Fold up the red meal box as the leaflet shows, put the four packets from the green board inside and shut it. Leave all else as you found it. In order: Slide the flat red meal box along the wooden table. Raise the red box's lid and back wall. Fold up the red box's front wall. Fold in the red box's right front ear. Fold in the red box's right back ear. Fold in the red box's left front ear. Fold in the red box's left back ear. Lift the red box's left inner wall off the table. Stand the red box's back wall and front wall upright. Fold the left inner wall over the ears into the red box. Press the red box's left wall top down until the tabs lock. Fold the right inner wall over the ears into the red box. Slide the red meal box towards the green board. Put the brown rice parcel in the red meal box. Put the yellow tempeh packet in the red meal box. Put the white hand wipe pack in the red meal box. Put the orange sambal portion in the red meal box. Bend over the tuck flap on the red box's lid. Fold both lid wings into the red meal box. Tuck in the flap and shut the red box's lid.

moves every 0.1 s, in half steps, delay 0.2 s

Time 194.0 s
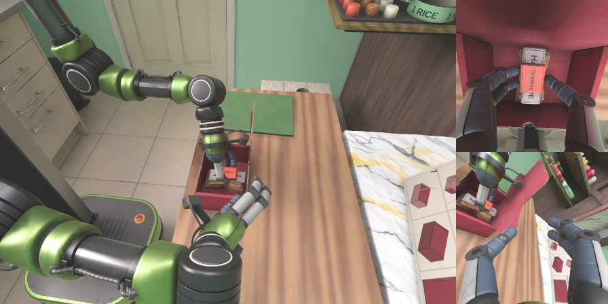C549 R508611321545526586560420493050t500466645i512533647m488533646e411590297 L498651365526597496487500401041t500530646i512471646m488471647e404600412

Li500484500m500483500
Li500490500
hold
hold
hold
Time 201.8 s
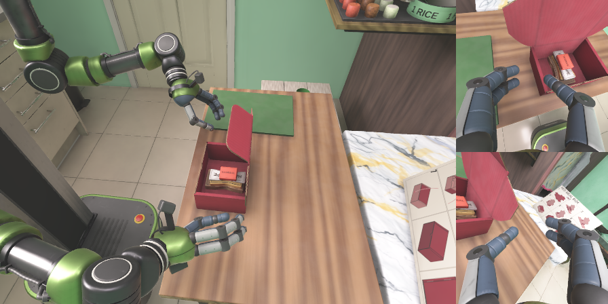C549 R500621311586522546549440437044t500469645i512530646m488530646e379602305 L488631399568565466456500410038t500527645i512472647m488473646e372603419

R520502517535532590500 L585476532503526504500t500506502i500496501m500496501
R519502519530530587500 L589474523501524503500m500491503
R518502530520522562500 L591474520502524501500m500494502
R516500544509512534500 L587474511502522501500i500498501
R515500555 L569480484502518501500
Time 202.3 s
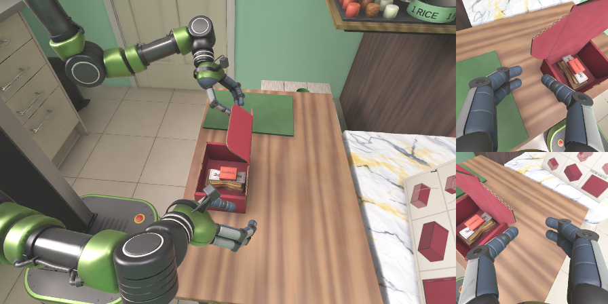C549 R504623315569562538553492415044t500469645i512530646m488530646e391599303 L504627408559566454439499421033t500525645i512475646m488475646e397601425

R515498559 L549486453500512500500
R513498558 L524492436
R507498556 L507494434
R505498547 L496496446
R502498539 L494498459
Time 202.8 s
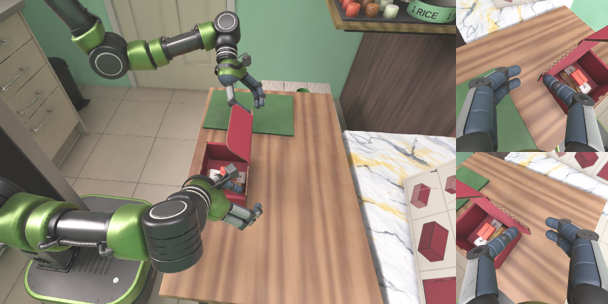C549 R508623326564567537550499414044t500469645i512530646m488530646e396598305 L516624402553567448431500428036t500527645i512474647m488474647e414596427

hold
L497498487
hold
hold
hold
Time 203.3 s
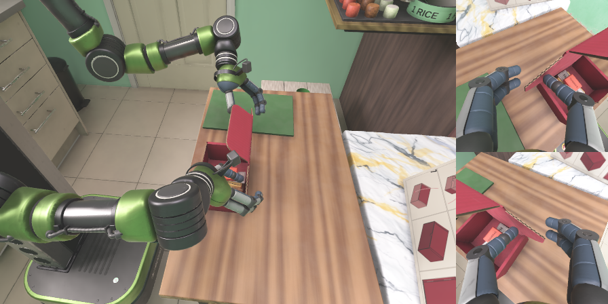C549 R508623332564567537550499414044t500469645i512530646m488530646e396598307 L516624395554567448431500428036t500527645i512474647m488474647e413597425

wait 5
R493500501500502500500t500504500i500495500m500495500 L495500497t500496500i500505500m500505500
R488500501 L491500495500502500500
R487500503t500504500 Lt500496500i500505500m500505500
R487498503t500504500i500495500m500496500 L490498497t500496500i500505500m500505500
R487498503t500504500i500496500m500495500 L489498499t500496500i500505500m500505500
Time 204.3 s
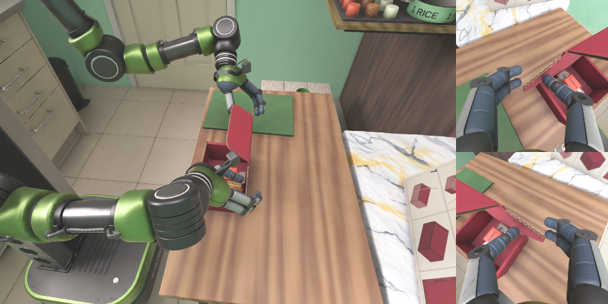C549 R508623332565567537550499413039t500471645i512527646m488527646e395598307 L515624395554567448431500428030t500524645i512477647m488477647e413597425

R487498503t500504500i500496500m500501500 L487498500t500496500i500505500m500505500
R487498503t500504500i500496500m500501500 L487498500t500496500i500505500m500505500
R487498503t500504500i500496500 L487498500t500496500i500505500m500505500
R485498503t500504500i500496500 L485498499t500496500i500505500m500505500
R485500503500502500500t500504500i500496500 L485498499t500496501i500505500m500501500
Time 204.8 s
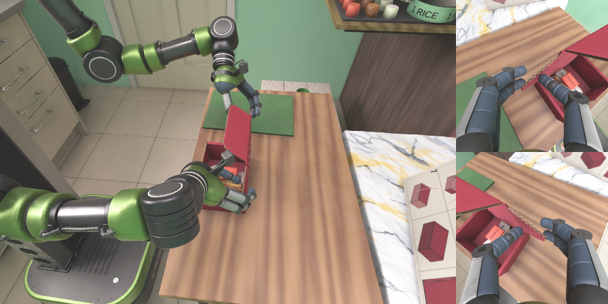C549 R505623333565567536550499413030t500477645i512521646m488526647e393599307 L513624395553567448430500428018t500519645i512484647m488483647e411598424

R483500507502510501500t500504500i500496500 L483498498500490500500t500501500i500505500
R482500509500520500500t500504500i500496500 L482498495500480500500i500505500m500500499
R483498511500536500500t500504500i500496500 L480500492500464500500i500505500
R484500514500550500500t500504500i500496500m500499500 L479500489500452500500i500506500
R483498516500560500500t500504500i500496500 L480498487500440500500t500492497i500505497m500508497
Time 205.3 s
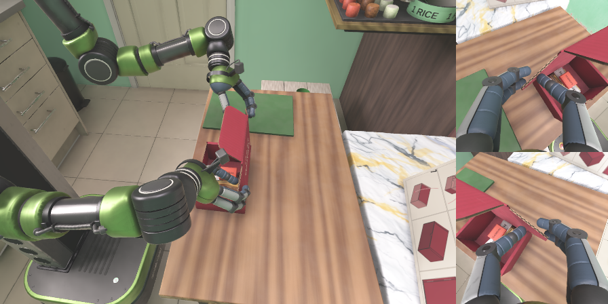C549 R503624334566567534545500411022t500483645i512516646m488527647e389600308 L511624394555567450434500425012t500517645i512490647m488483648e407599424

R484498519501568498500t500499500i500496500 L480498485500432500500t500484494i500509495m500515495
R485498520501570498500i500495500m500499499 L481498484500428500500t500477489i500514491m500522491
R488498519501568498500i500495500 L483498485501430498500i500511494m500522491
R491498513501550498500i500495500 L488496489499450497500t500482492i500511494
Ri500498500 Li500511494m500516493
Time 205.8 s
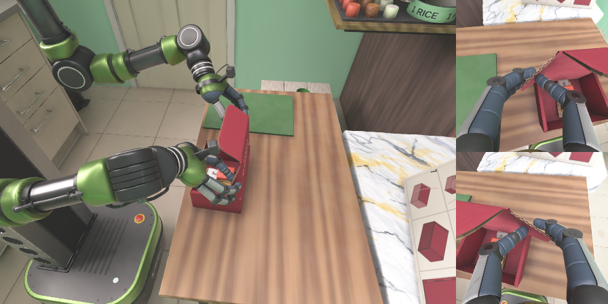C549 R500624336574568504506499400018t500484645i512510646m488528647e375602311 L507624392570568477469500405003t500512643i512498644m488486647e389603420

Rt500509497i500495498m500493499
Rt500518492i500490494m500486496
R498498499t500524488i500485491m500481494
Rt500521490i500487493
Rm500487496
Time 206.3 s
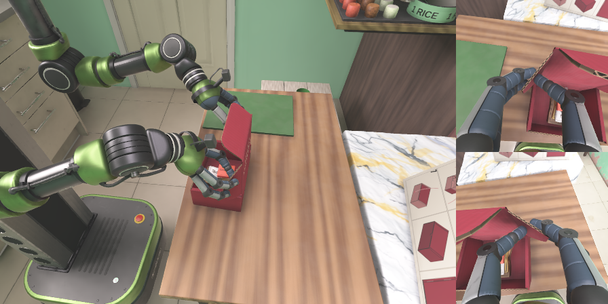C549 R499624338573567488484500401013t500485645i512504645m488526646e372603312 L506624391574567493490500400001t500511643i512499644m488488646e382603420

Rt500516493
hold
R498498499
R492500512499506497500 L497502501500502500500
R486500522499508497500 L495502497500504500500
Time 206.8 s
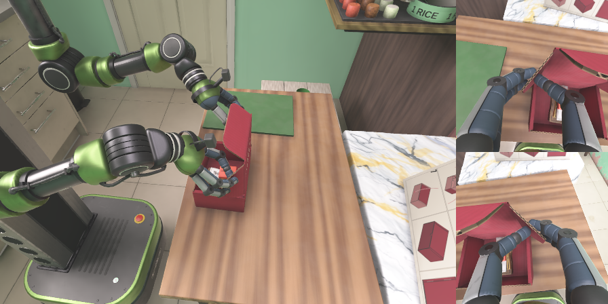C549 R499624338573567489485500401005t500490642i512503645m488519645e372603312 L506624391574567492490500400001t500511643i512499644m488488646e382603420

R485500528t500517492i500486493m500489497 L491502491500504500500
R488500528500504500500i500484492 L488500485i500513493m500516493
R493498526 L486498479
R496498525i500481490 L487500478i500516492m500513495
R499498524 L490500477
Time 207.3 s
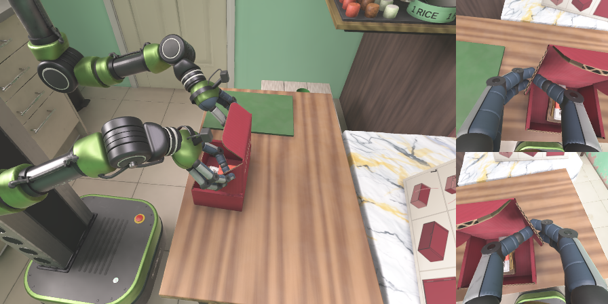C549 R497624342573567486481500402000t500494641i512504645m488515644e371603312 L505624390574567491488500401000t500510643i512497644m488491645e381603420

R499498524i500479489 L493500478i500518490m500508497
Rm500496499 L495500484
Ri500477488m500498500 L495500488i500520489m500505498
R499500506
hold
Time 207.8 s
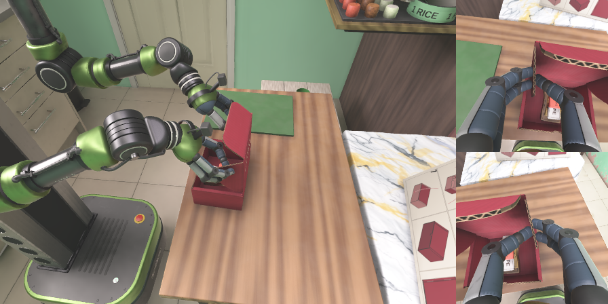C549 R497624346573567485480500402000t500494642i512506646m488511643e372603312 L504624386574567492489500401000t500510643i512495645m488495644e380603420

hold
R487502512500508500500i500475487 L487502500500506500500i500522488m500504499
R477504518499516497500 L477504506501510498500
R470510523496522491500 L469510509500512491500
R469512525494522486500 L467514508499514484500
R476512521496514487500 L474512502498510486500
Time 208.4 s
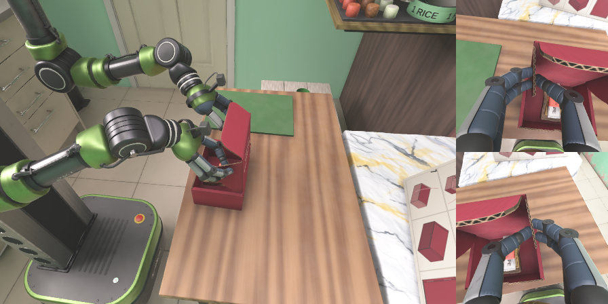C549 R497624347573566483477500403000t500494642i512506646m488511643e371603312 L503624386574566491488499401000t500510643i512495645m488495644e379603420

hold
Rt500513493i500475486m500495497
hold
hold
hold
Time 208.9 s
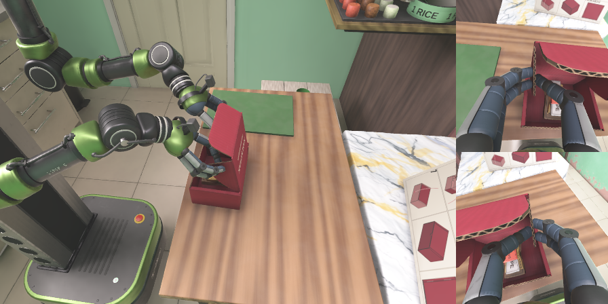C549 R492626350575560473466500406000t500494642i512507647m488510643e367603311 L499626388579560486483500401000t500510643i512495645m488495644e373603421

R484516505497492492500t500513494m500497500 L479516496498502490500i500522487m500503499
R472530506493486483500 L465530498497500480500
R462544503491476473500 L452544498496496469500
R466552501490470470500 L451550495496494464500
R477552497492470471500 L460550495497494467500
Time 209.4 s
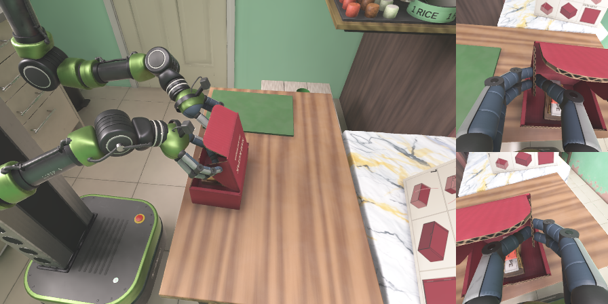C549 R490628350580555475469500405000t500493642i512507646m488509643e364603310 L496628388583554486484499401000t500510643i512495644m488495645e369602421

R485546494493474474500t500515492i500474485m500500499 L469546495497496471500i500521489m500502499
R490542493494476477500 L478542495498498474500
R492540494496478478500 L479540496498500474500
R494538495498480479500i500475487 L484538496499500475500i500523488
R493538496498482479500t500514493i500474486m500498499 L486538497499502475500
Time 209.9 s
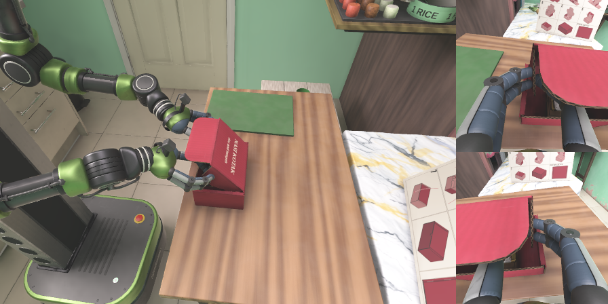C549 R486635350592538487486500401000t500493643i512508646m488508642e354602305 L490635388593535489488499401000t500510643i512494644m488495645e356600423

R496532495498486481500 L488532496499502479500
R499520497498490486500 L493522496
R503510499 Li500524487
hold
L497504496
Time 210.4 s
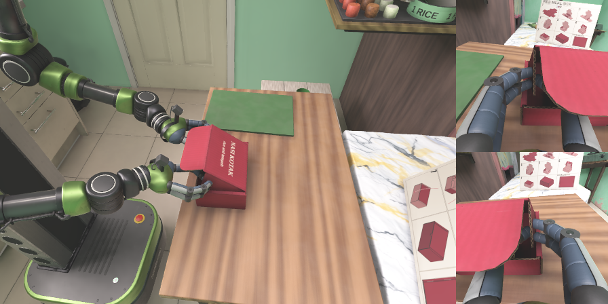C549 R484641348597523497497500400000t500493643i512507645m488508642e352602306 L488641388598519488488499401000t500510643i512495644m488495645e356600423

hold
Rt500512494i500479489
Rt500505498i500491497m500499500
Rt500499500i500501500m500501500 Li500524486m500502499
Rt500498500i500502500m500502500
Rt500497500i500502500m500504500
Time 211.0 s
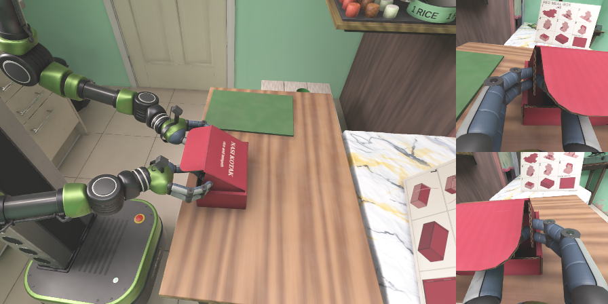C549 R484641348598522498497500400000t500492643i512508646m488509642e352602306 L488642388598518488488499401000t500510643i512495644m488495645e356600423

Rt500496500i500501499m500505500
Rt500486501i500513499m500514502
Rt500486501i500515499m500513503
Rt500488501i500515499m500511503
Rt500494501i500507500m500506502
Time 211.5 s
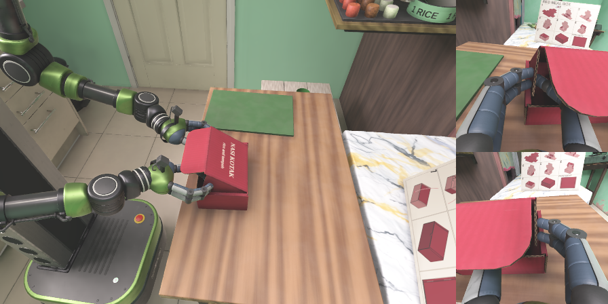C549 R485642349597522498498500400018t500483644i512518646m488518643e352602306 L487642388598519488488499401000t500510643i512496643m488494645e356600423

Rt500497501i500500501m500502502
Rm500500501
R496498500
R483492498501498494500
R466484496500494487500i500499500
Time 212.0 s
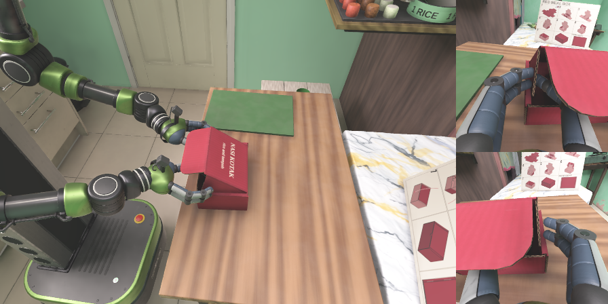C549 R485642349597522498498500400035t500474645i512526647m488525646e352602306 L487642388598519488488499401000t500510643i512496643m488494645e356600424

R452478493500490487500
R451474486500486491500
R459476457501486503500
R473478425497484514500
R484468422477480522500
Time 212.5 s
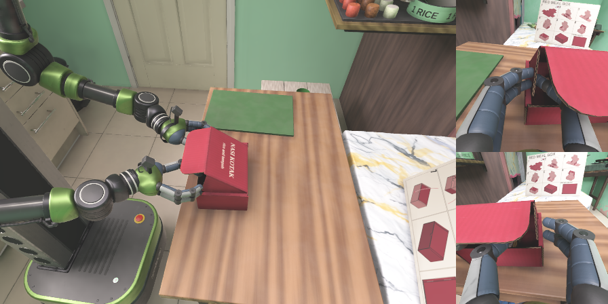C549 R477638347599516504504500400034t500474645i512525647m488525646e346601305 L487642388598519488488499401000t500510643i512496643m488494645e356600424

R486456439451476525500
R491446466431470525500
R495442488417466527500
R503440513408462527500
R512442538405460528500
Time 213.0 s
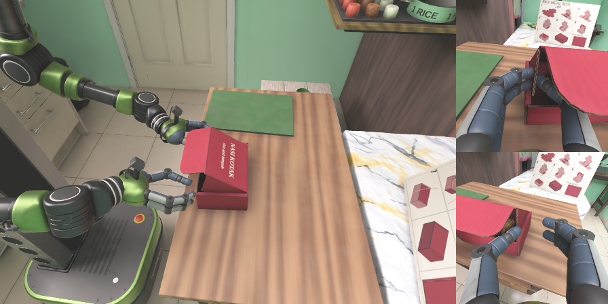C549 R474630336593533514523476406034t500474645i512525647m488525646e340599310 L487642388598518488488499401000t500510643i512496643m488494645e356600423

R518446561402460529500
R522450581402460529500
R519462599405462528500
R516480618410462526500
R511502618426468523500
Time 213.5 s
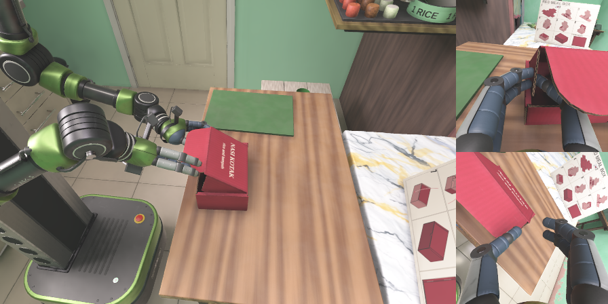C549 R477620347580559508555432451034t500474645i512525647m488525646e360603309 L487642388598519488488499401000t500510643i512496643m488494645e356600424

R507526596447476516500
R502536562469486509500
R499528529 Lm500501500
hold
R497504501499500502500
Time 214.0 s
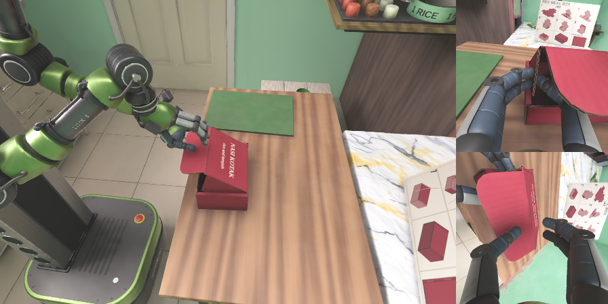C549 R479622366572569494568427493034t500474645i512525647m488525646e383601322 L487642388597519488488499401000t500510643i512496643m488494645e356600424

hold
Rt500498501
Lt500487494i500519490
Lt500495498i500508497m500501500
Lt500501500i500499500m500499500
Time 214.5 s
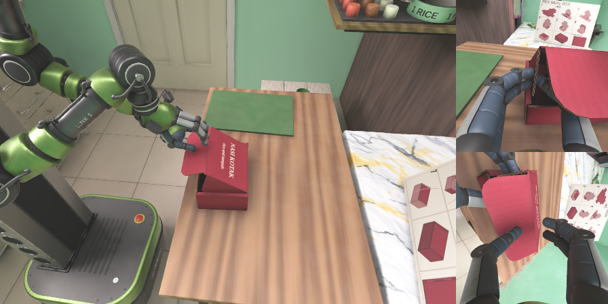C549 R479623367572569494569428495033t500475645i512525647m488525646e384600323 L487642388597519488488499401000t500510643i512496643m488494645e356600424

Lt500502500i500498500m500498500
Lt500503500i500497500m500496500
Lt500504500i500497500m500495500
Lt500507501i500490502m500488501
Rt500498500 Lt500505501i500489502m500486501
Lt500504501i500491502m500486502
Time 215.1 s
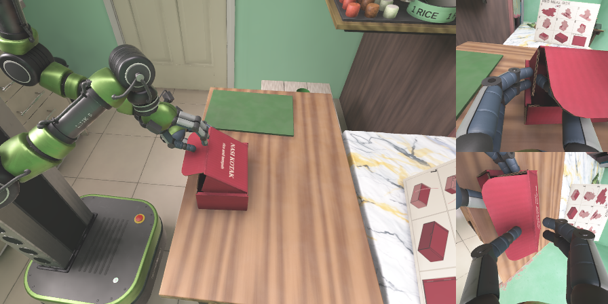C549 R479623367572570494569428494034t500474646i512525647m488525646e384600323 L487642388597519488488500401004t500514644i512493644m488492645e356600424

Lm500494501
Lm500500501
Rt500499500 Li500498501m500503500
L496496500t500501500
L483490503500502496500
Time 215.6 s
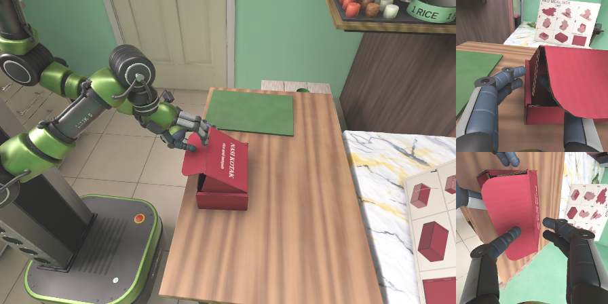C549 R479623367572570494569428494035t500473646i512525647m488525646e384600323 L488642388597519488488500401021t500519645i512482646m488478647e356600423

L466482505499502493500
L452478509499504493500
L452476516499506497500
L468480544500504504500
L489484575502500514500
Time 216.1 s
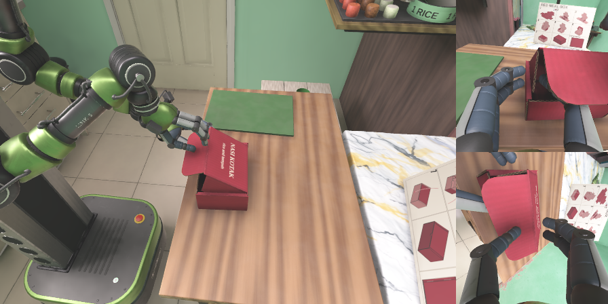C549 R479623367572570494569428494035t500473645i512525647m488525646e384600323 L483640389598516487486500401022t500520645i512481646m488481647e352598424

Rt500499500 L515486580499502529500
L523488557497502528500t500500501
hold
hold
hold
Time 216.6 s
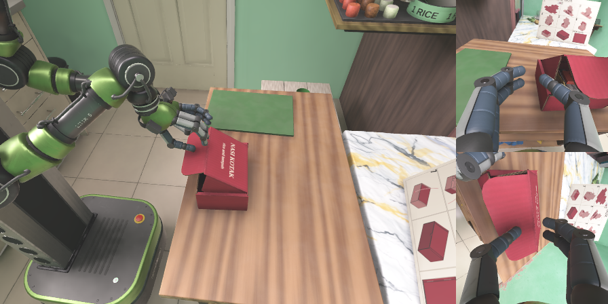C549 R479623367572570494569428494034t500474645i512525647m488525646e384600323 L482637401595527484484497401022t500520645i512481646m488481647e350598416

Rt500500501
hold
hold
hold
hold
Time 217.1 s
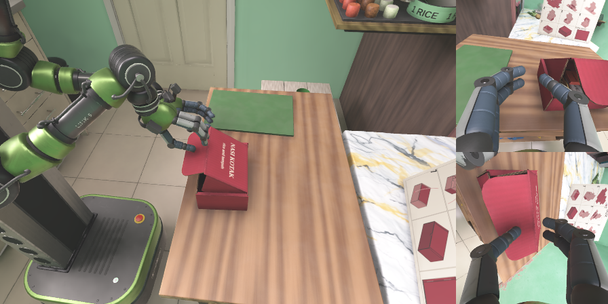C549 R479623367572570494569428494035t500473646i512525647m488525646e384600323 L483637402594530484484496401022t500520646i512481646m488481647e351598415

hold
L499498497
hold
Rt500500499
hold
hold
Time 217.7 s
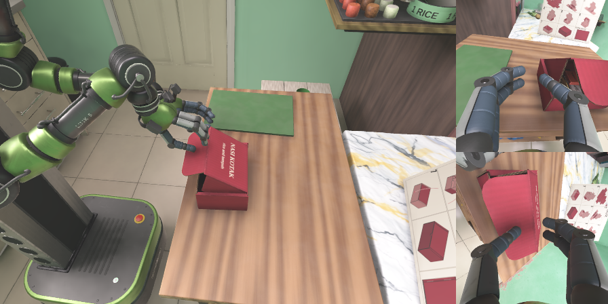C549 R479623367572570494569428494035t500474646i512525647m488525646e384600323 L483637401594530484484496401022t500520646i512481646m488481647e351598416

hold
L529498501497506514500
L563496503493510530500
L605494502488516550500
Rt500500501 L623498500485520564500
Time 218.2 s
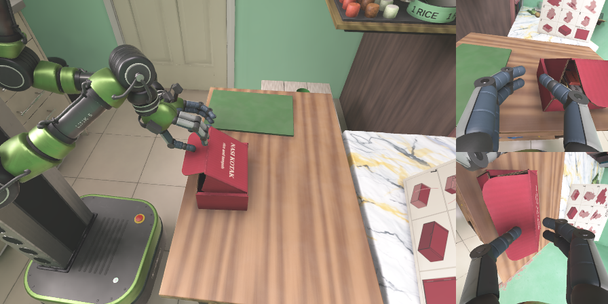C549 R479623367572569494569428494034t500474645i512525647m488525646e384600323 L483637401593531483483496401022t500520646i512481646m488481647e352598416

L626498495483522572500
L618502489483522577500
L609504468482522579500
L596506444482522579500
L574510403484522571500
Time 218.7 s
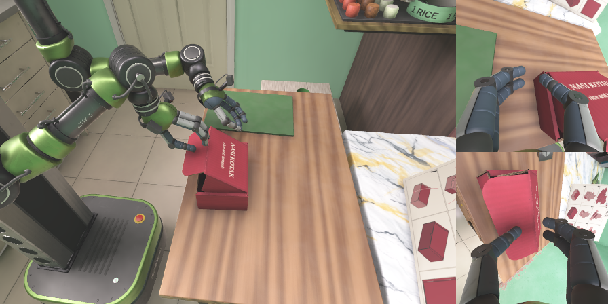C549 R479623367572570494569428494034t500474646i512525647m488525646e384600323 L507638400569564466476476406022t500520646i512481646m488481647e387603421

Rt500499500 L549514370487518561500
L521522349490514546500
L500528347492510537500
L479532366495506522500
L467530393
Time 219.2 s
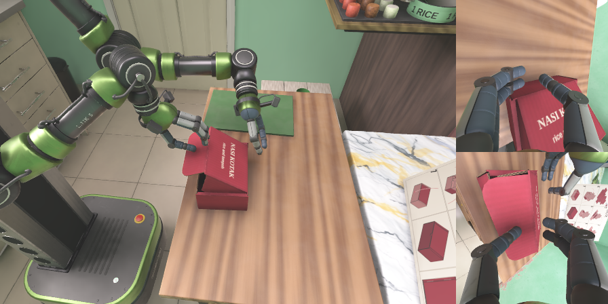C549 R479623367572570494569428494034t500474646i512525647m488525646e384600323 L521642377524583450480454413022t500520646i512481646m488481647e424592421

L471522434
hold
hold
L496500498
hold
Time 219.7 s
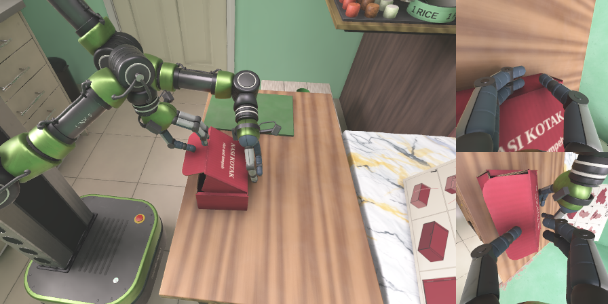C549 R479623367572569494569428494034t500474646i512525647m488525646e384600323 L516647360517584449482452414022t500520646i512481646m488481647e426591414

hold
R500512491500496491500 L498500499500498500500
R503524486499492484500 L498500499500496500500m500501500
R504532484498492479500 L498500499500494500500
R508530488498496477500t500499500
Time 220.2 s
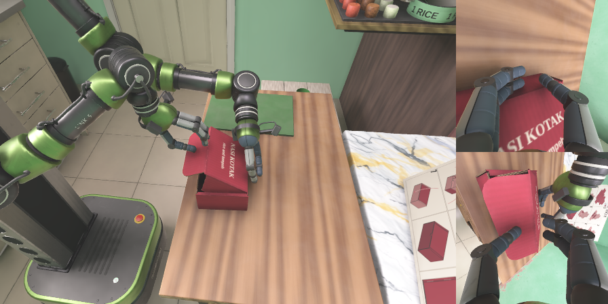C549 R479624367573568494568427495034t500474646i512525647m488525646e383601323 L516647360517584449482451414022t500520646i512481646m488481647e426591414

R514530494499498484500
R524528497501500494500t500498500
R535524498502500523500
R542520497503500547500
R535516498501500546500
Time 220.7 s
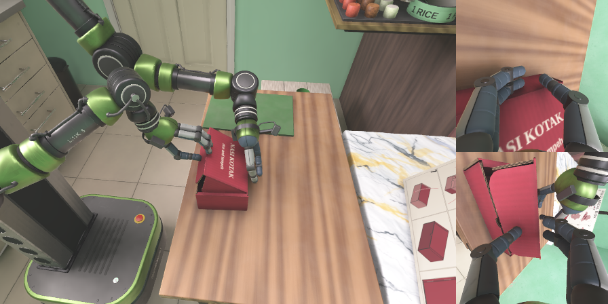C549 R482630365580560496560420497034t500474645i512525647m488525646e378602319 L516647360518584449484452414022t500520646i512481646m488481647e425591414

R519516498
R498522499501500498500
R484524501500500478500
R482518500
R488510501498498486500t500503499i500496499m500497499
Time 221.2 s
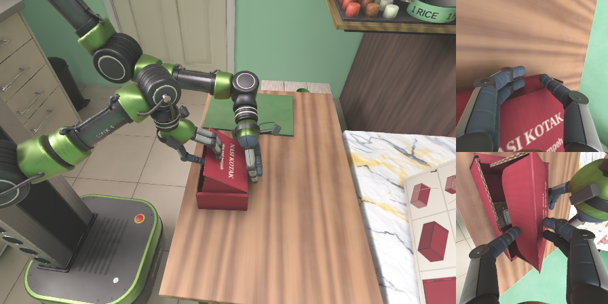C549 R486635365567574496574433497036t500472645i512525647m488525646e389599324 L517647360518584449484452414022t500520646i512481646m488481647e425591414

Rt500505499i500494499m500495499 L498498499
hold
R498500499501500498500m500495499
hold
hold
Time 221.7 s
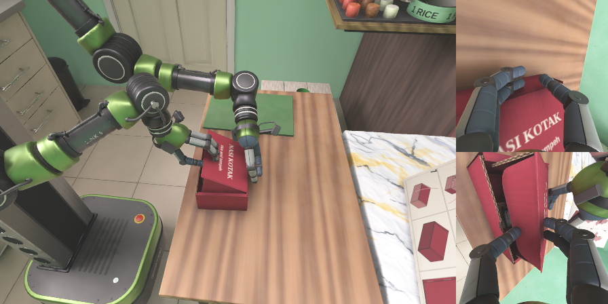C549 R485637365573568496568427498035t500474645i512525647m488525646e384601322 L517647360518584449484452414022t500520646i512481646m488481647e425591414

hold
R495498504500500513500t500502500i500498500m500498500
R491498509501500525500t500500499i500500501m500499500
R486494511502500530500t500498500i500501500m500501500
R480494508502500526500t500497500i500502500m500502500
R478498504501500516500t500497500i500503499m500503499
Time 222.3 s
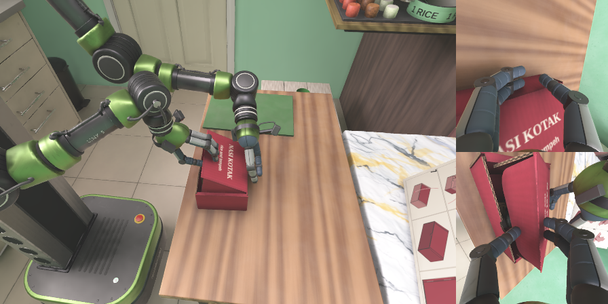C549 R484637365569572497572431497036t500473645i512526647m488526647e385600323 L516647360518584449484451414022t500520646i512481646m488481647e425591414

R479502502t500493500i500507499m500507499 L501496503
R479508501t500490500i500511498m500512499 L513482514
R480514499i500511498m500512499 L526466533
R482520500i500509499m500509500 L526450563
R484526501499500497500i500503500m500501501 L516442591
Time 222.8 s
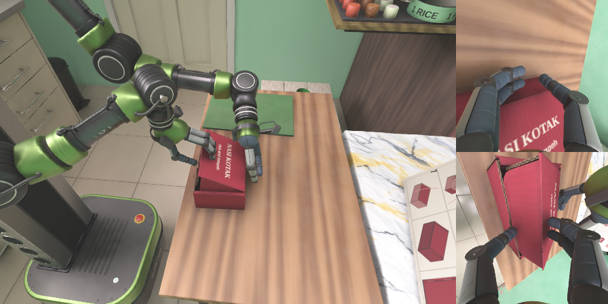C549 R480637366560580497580440497053t500465645i512535647m488535646e388599324 L517647361518584449484451414022t500520646i512481646m488481647e425591414

R484534501 L502438611
R482538500499500497500i500497500m500495500 L488438620501500498500
R485542499i500495501m500494500 L470446620503500495500
R487540498502500496500m500494500 L451454617502500492500
R490536497i500495501m500494500 L437462614504500488500
